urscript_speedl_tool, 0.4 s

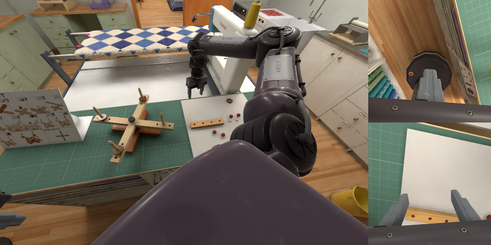R 74 508 578, 1 100 0, 90 -1 44, 70. L -419 398 -18, 1 100 0, 27 0 96, 0. Base. Head -44 54. Camera 656, 1 81 59, 100 -1 0

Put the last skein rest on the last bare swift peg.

speedl(in_tool([-0.006, 0.017, 0.002, 0.02, 0.01, 0.00]), a=5) # right
rq_move(93) # right
speedl(in_tool([-0.019, 0.008, -0.008, 0.00, 0.01, 0.00]), a=5) # left
rq_move(255) # left
set_base([-0.120, -0.184, -0.249])
set_head([0.00, 0.00])
